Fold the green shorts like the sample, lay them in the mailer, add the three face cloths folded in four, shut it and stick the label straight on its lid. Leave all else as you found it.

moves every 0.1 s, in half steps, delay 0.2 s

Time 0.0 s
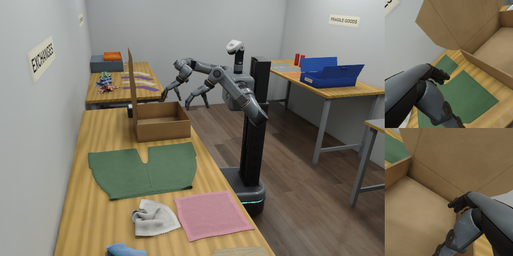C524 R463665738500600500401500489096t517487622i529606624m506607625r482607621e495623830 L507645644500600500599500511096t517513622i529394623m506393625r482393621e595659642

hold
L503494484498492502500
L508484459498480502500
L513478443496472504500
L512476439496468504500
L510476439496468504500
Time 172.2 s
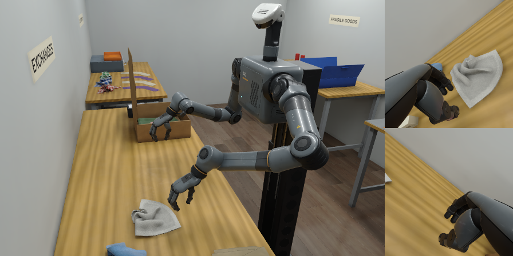C524 R460669586500600500404500471034t517522623i526572624m506572625r485572621e553652635 L489684480500600500595500532034t517479623i526428625m506428625r485427621e587607443

R495506426498470500500 L492500503500498500500
R495506426498470500500 L492500503
R495506426500470500500 L492498503500498500500
R495508428500470502500 L494498503
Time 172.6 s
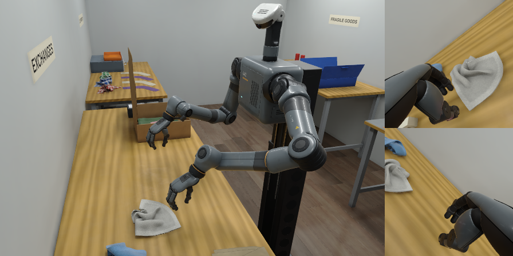C524 R458671569500600500414500450034t517522623i526572624m506572625r485572621e545652631 L487683481500600500594500533034t517479623i526428625m506428625r485427621e585608443

R494510430498472502500 L492500503500498500500
R490510435498474500500 L490498503
R488512437500476500500 L490498503
R488512437500476500500 L490498501500498500500
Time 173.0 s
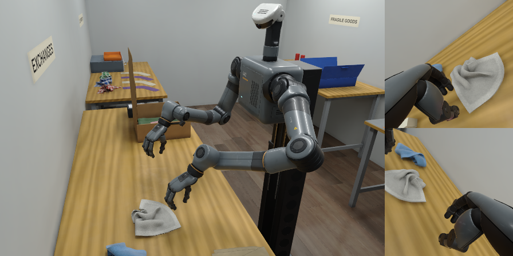C524 R456673553500600500427500432034t517522623i526572624m506572625r485572621e536649626 L486683482500600500594500534034t517479623i526428625m506428625r485427621e584609444

R488512437500476500500 L492498501
R490512437498476500500e454476478 L492498503
R490512437498474500500e449470487 L490498503498498500500
R488512439500476502500e452470476 L490498501
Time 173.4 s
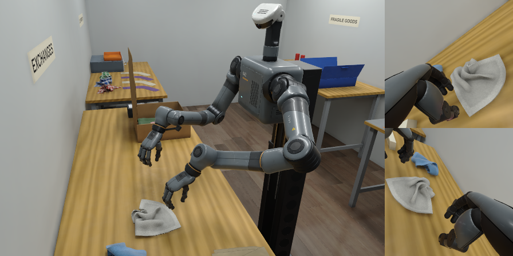C524 R454676539500600501441501419034t517522623i526572624m506572625r485572621e526645620 L484683482500600500594500535034t517479623i526428625m506428625r485427621e582610444

R488514439500476502500e457470468 L490498501500498500500
R490514437498474500500e451462468 L490498503
R488512437498474500500e449458467 L492496503
R489510443500478500500e453454466 L492498501500498500500
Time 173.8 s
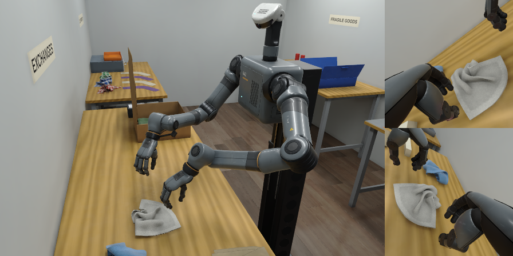C524 R451679525500600500458500409034t517522623i526572624m506572625r485572621e515638613 L481682482500600500593500536034t517479623i526428625m506428625r485427621e580611445

R493506467500488500500e472470479 L494498501
R497500490
hold
hold
